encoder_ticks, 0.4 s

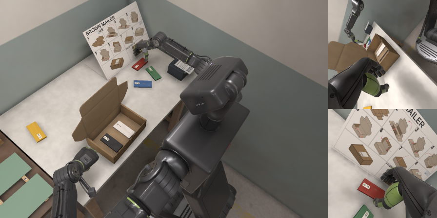R joints 44 44 -31 67 49 -57 4, 618 -412 871, 2 -1 -100, 100 1 2, 60, tips 15 9 124, 21 84 125, 4 84 125, -13 85 121, -27 87 109. L joints 33 86 -55 125 100 -40 -71, 352 264 909, 33 1 -94, -1 100 1, 30, tips 15 -24 124, 21 -69 125, 4 -69 126, -13 -70 122, -28 -72 109. Torso joints 451. Base. Camera -14 417 1883, 24 -50 -83, -80 -59 13
2543,2547,1691,2806,2608,1397,2097,60,15,9,124,21,84,125,4,84,125,-13,85,121,-27,87,109,2422,3022,1427,3472,3185,1598,1243,30,15,-24,124,21,-69,125,4,-69,126,-13,-70,122,-28,-72,109,451,0,0,2048

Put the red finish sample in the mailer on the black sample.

2518,2526,1689,2769,2610,1444,2075,60,15,9,124,21,84,125,4,85,125,-13,85,121,-27,87,109,2422,3022,1427,3472,3185,1598,1243,30,15,-24,124,21,-70,125,4,-69,126,-13,-70,121,-28,-72,109,451,0,0,2048
